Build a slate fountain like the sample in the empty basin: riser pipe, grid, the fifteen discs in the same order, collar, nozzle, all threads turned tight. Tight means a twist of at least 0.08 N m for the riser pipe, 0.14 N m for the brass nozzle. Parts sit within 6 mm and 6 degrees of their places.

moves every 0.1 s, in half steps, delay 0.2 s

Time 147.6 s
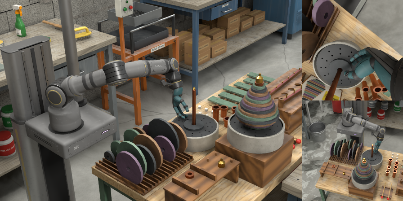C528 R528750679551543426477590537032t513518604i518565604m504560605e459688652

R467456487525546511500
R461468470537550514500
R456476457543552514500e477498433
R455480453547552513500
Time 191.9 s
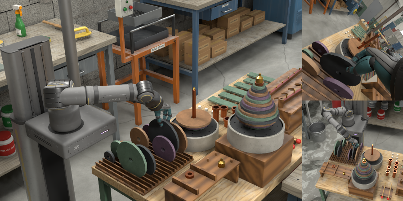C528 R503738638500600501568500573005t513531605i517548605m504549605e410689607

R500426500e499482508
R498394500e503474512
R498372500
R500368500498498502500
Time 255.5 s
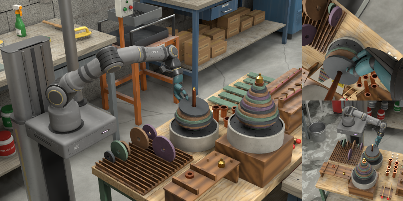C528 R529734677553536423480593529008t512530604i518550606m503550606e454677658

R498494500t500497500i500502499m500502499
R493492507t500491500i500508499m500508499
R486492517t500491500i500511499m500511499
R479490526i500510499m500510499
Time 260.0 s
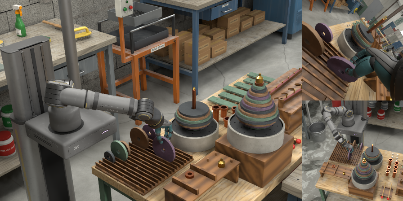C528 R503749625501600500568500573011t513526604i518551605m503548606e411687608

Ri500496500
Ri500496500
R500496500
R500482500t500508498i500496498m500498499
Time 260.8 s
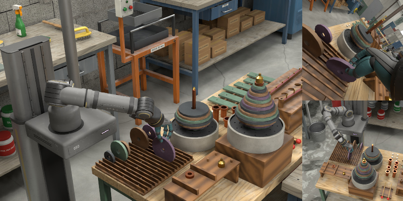C528 R503747625500600500568500573007t513526604i518546605m503547604e411686608

R527428553463464526500t502519493
R530424559457460528500i500486494
R532426564453458527500i501486494m500494497
R530426563451458523500
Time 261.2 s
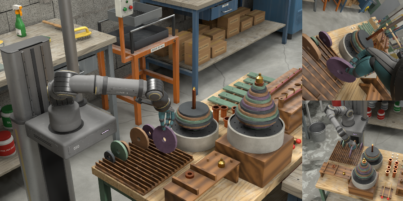C528 R506736630490598485556518581006t513528604i516546605m504546604e421679615

R530430563450458521500
R528434561448458517500
R526442563446458513500
R524448563447458509500
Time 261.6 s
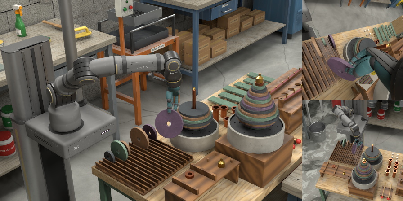C528 R512724640484588455530548582006t513527604i518545605m503546604e437674630

R524456561445458506500
R524464559445458504500
R524472559444458500500
R522478559444456496500
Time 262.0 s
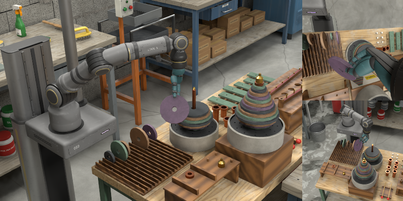C528 R517714650494567426506574567006t513527604i518545605m503546604e446673645

R522484559445456492500e509494551
R520490556447456488500e504494543
R522494555447458484500e500494538
R521496552450458481500e496490536
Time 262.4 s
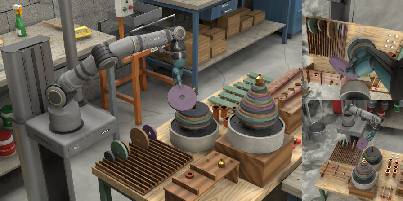C528 R522709660516539409493592538006t513527604i518545605m503545604e450672657

R521496552450458479500t502521492i499488495m501495498e495490532
R519498546456462479500
R518500540464466480500
R511510525475476485500
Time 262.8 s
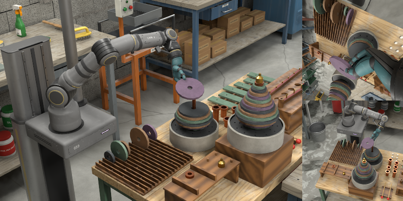C528 R527707669542507410497600507006t513527604i518545605m503545604e449670663

R507518515485484490500
R501518506492492495500
hold
R498502498498500498500
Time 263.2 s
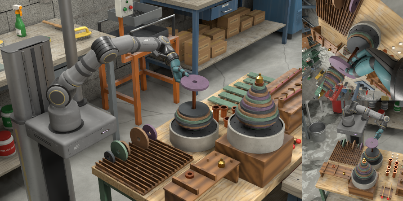C528 R530708676556487418507599489006t514527604i519545605m504546604e449670666

hold
hold
R498504500496500498500
R496510504492500495500
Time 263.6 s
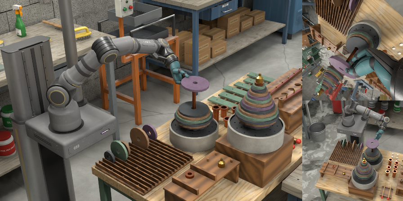C528 R530710676557485419509599488006t514527604i519545605m504546604e449670666

R495514506490500495500
R495516506492500495500
R496520502
R498524500
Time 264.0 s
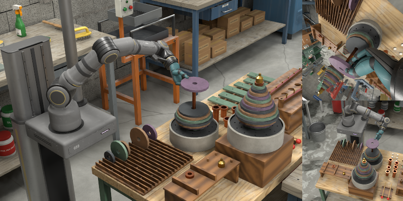C528 R530711677557482420510598485006t514527604i519545605m504546604e450671667

R498526500
R498524500
R498524498
R498524498502500502500
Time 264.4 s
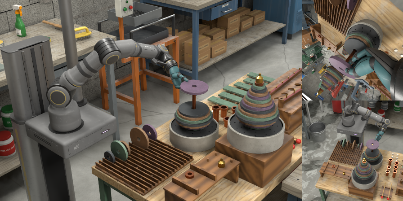C528 R530715677556480420511598483006t514527604i519545605m504546604e451673668

R498532498510500505500
R500540498517500510500t503522491
R500548498525500515500e510514479
R500546496528502519500
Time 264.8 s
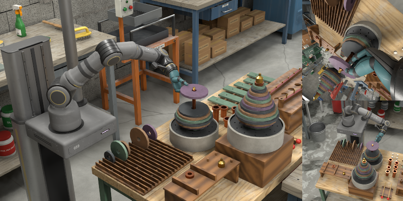C528 R529720678557482420510598485006t514527604i519545605m504546604e452674668

R498534496532502521500
R498518496534500522500
R500508498536500522500
R500502498536500522500
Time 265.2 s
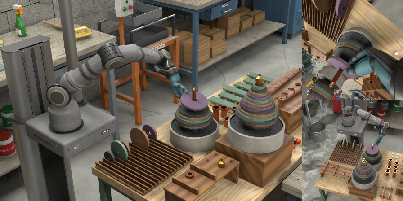C528 R530729677557501418499600501006t514527604i519545605m504546604e454676664

R500500496530500517500
R500500496523500512500
R500498496511500507500t502520492i497486494m500493497
hold
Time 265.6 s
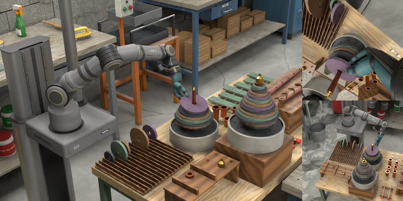C528 R530731678555526421486597522006t514528604i519546605m504546605e453676659

hold
hold
R498498498502500500500t501509497i500492497m500496498
Rt500499500i501500500m500499500
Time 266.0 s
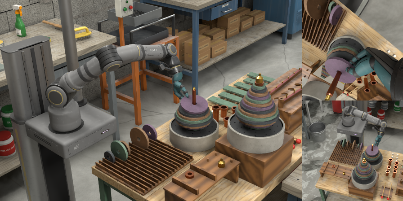C528 R530732678554532422483595527006t514529604i517547606m504547605e453676658

R498496498i500501500m500501500
Rt500499500i500502500m500502500
R498494498t500498500i500502500m500502500
R498494502t500497500i500502500m500502500
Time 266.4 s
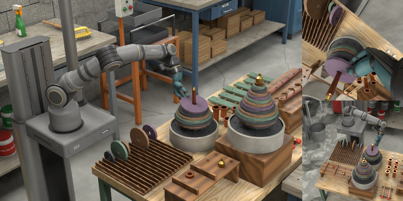C528 R530731678554532422483595528009t514527604i518548606m504548606e453676658

R493492509t500492500i500510499m500509499
R486490519t500491500i499513498m500512498
R481488526t499494501i499512498m500512498
R479486528500502500500i500508498
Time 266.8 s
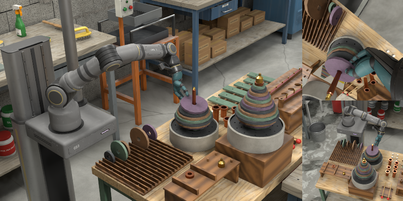C528 R529731678554532422483595528017t513524604i518553606m504554606e453675658

R481474526500510500500i500502500m500502500e504502519
R484460522502522502500i501497501m500497501
R481458510510534505500m500496501
R476468498521542510500i500496501
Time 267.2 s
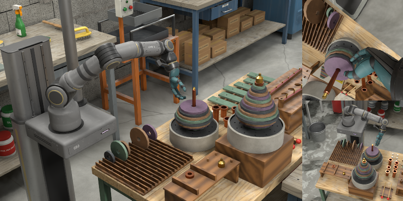C528 R526728683553532421484595528035t513518605i517565604m504565604e452674661

R470482479533546513500
R465494468543548514500
R464502460547550513500
R462504460551550509500
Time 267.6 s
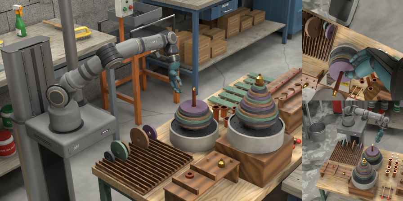C528 R522723683532543416487590541031t513518605i518561606m504561605e453675662

R462506458552550507500e470492418
R458506455552550503500e459490409
R453506451550548499500e442486403
R447508444551548495500
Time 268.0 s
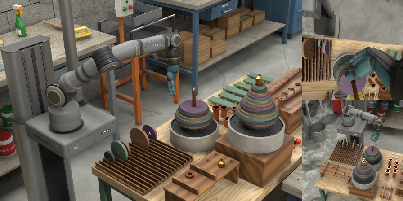C528 R514724677505568427498573568030t513518605i518561606m504561605e450674651

R438510439549548489500
R431514432550550487500
R419518423548550483500e355494405
R412520418546550481500e338510411
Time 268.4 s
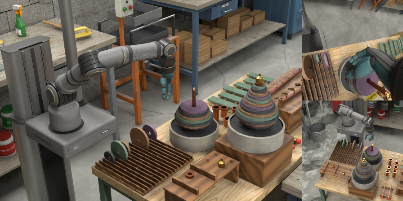C528 R503727668488589456526546585030t513518605i518561606m504561605e431670630

R406522416544548478500
R408524418541546476500
R423538432532538479500
R443552448522528482500
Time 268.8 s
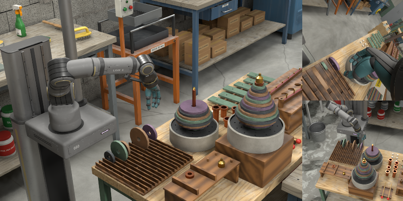C528 R490731657490598482551520583030t513518605i518561606m504561605e410671618

R467558470513516489500
R484556484
R494538495
hold
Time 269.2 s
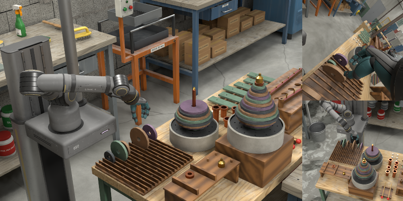C528 R480739648500600499568500574030t513518605i518561606m504561605e388679613

hold
hold
hold
R500516498t500506500i500494500m500495500
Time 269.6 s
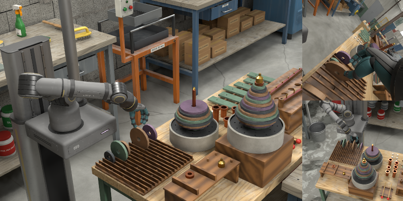C528 R479743648501600500568499573030t513518605i518561606m504561605e388680612

R500534498
R500548500t500506500i500494500m500495500
R500546500t500505500i500494500m500495500
R500530500t500505500i500494500m500495500
Rt500505500i500493500m500495500
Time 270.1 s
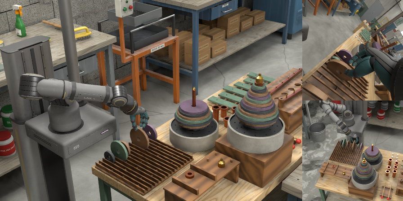C528 R479748648500600500568500573020t513523605i517555606m504556605e389681611

R500504498t500506500i500493500m500495500
Rt500504500i500493500m500495500
Rt500501499i500498499m500495500
Rt500503499i500497499m500499500
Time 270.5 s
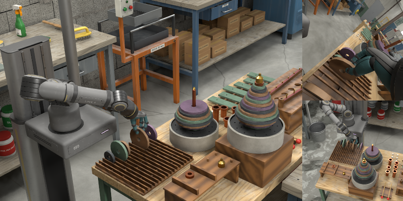C528 R479752648501600500568500573009t513528605i518549606m504551606e390681611

Rt501512496i499490496m500498498
Rt502522493i499487495m500497498
Rt503527489i499485493m500494496
Ri499486494m500495498
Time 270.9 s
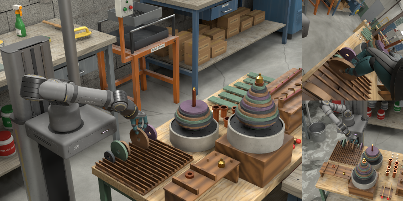C528 R479752648501600500568500573008t513526605i518545606m504548605e390681611

Rt503526490i499486494
R500496500i497486493
R500482500
R502462502
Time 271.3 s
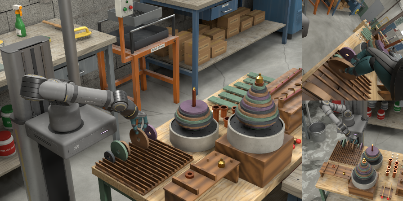C528 R479752647501600500568500573005t514526606i523543606m504545604e390681611

R512434505495494506500
R527412513489486511500
R551402527478476518500
R570402539467468525500
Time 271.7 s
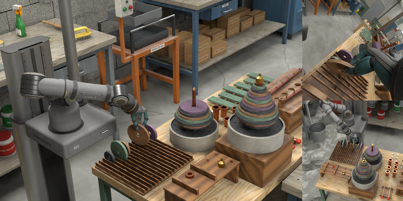C528 R480745648499600498567502574006t512526606i523541605m504547605e390680612

R582404547461462526500t506527489i494491495m500492496
R585404549457458526500e653462572
R581408551453458523500t507527489i495489494e648478584
R579412550450456521500
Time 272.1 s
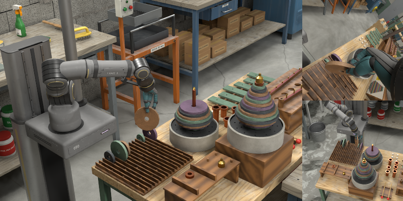C528 R492728654487597478550526583006t511527605i519544606m504548605e409671618

R571424548448456517500
R566436545446456515500t503524490i503482493m500496498
R558452540445456510500
R555464536445456508500t500523490
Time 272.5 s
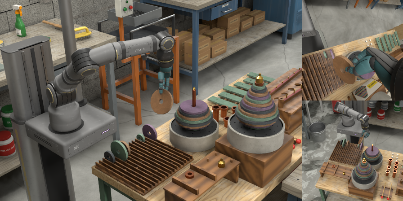C528 R505713661485583447523555580005t515530605i513548606m503546604e434668634

R547476531443456502500
R543486529444456500500i497481492m501494497
R538496524444456496500
R534502522445456492500
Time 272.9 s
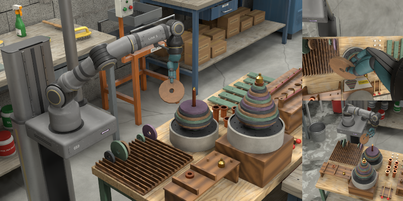C528 R515707667499561421501579561005t514530605i520547607m503548605e448672652

R532506519445456488500
R532506519445454486500
R532506519448454482500e496494516
R532506517450456479500
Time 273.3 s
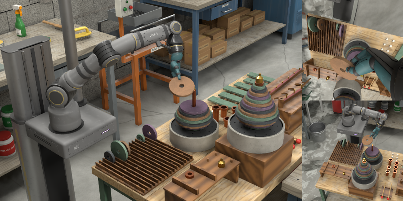C528 R522706670524531408493595530005t513530605i517548607m504548605e451672662

R529506515456460479500
R525506513462466480500
R517514508473476485500t501522491
R510524503485484490500
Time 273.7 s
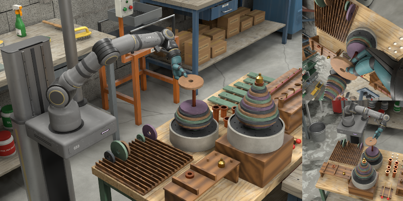C528 R529706674549500413500600500005t513530605i517548607m504548604e450671664

R504520498492492495500
R500510498
hold
hold
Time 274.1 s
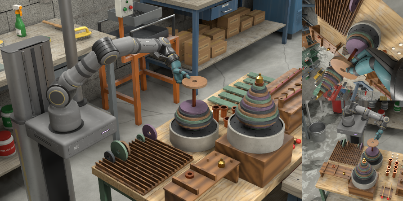C528 R531709675557488419506599490006t513529605i517547607m504548604e450671665

hold
hold
hold
R498496496
hold
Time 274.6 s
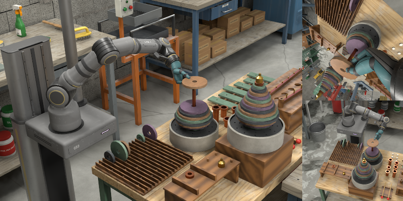C528 R531710675557488419506599490006t513529605i517547607m504548604e450671665

hold
hold
R496510498
R496524500502500500500
R496532500
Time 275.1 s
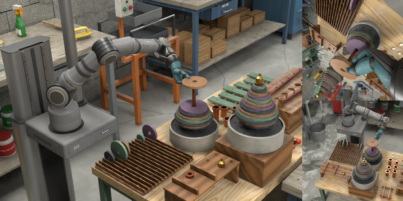C528 R531709675557489419506599490006t513529605i517547607m504548604e450671665

R498532500
R498526498504500502500
R498522498506500505500
R498520498508500505500
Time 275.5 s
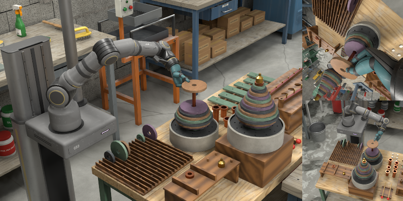C528 R531714675557489419506599491006t513529605i517547607m504548604e450672665

R498522498510500505500
R500532498515500510500
R498540498521500514500e510514479
R500540496528500519500
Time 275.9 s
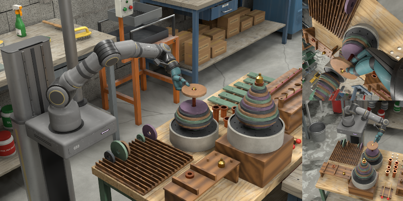C528 R530719675557494418503600495006t513529605i517547607m504548604e451673664

R500534496532500521500
R500522496534500524500t501523490i500482492
R500512496532500521500
R500504496526500519500
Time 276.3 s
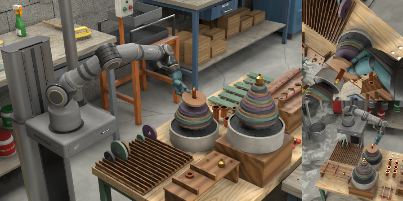C528 R531726675557513419493599511006t512529605i517547607m504548604e453675660

R500502496521500514500
hold
hold
hold
